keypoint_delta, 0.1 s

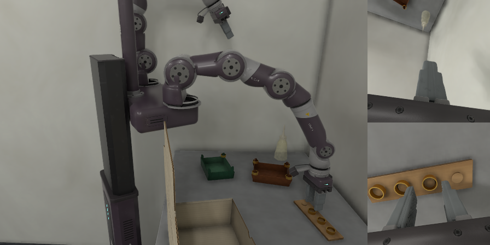R 471 604 811, 3 100 0, -15 1 99, 42. L 209 25 1258, 52 85 7, -13 0 99, 0. Base. Camera 658, 0 33 94, 100 1 0

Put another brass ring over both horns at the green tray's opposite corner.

R500504500 L500500500 B500500500
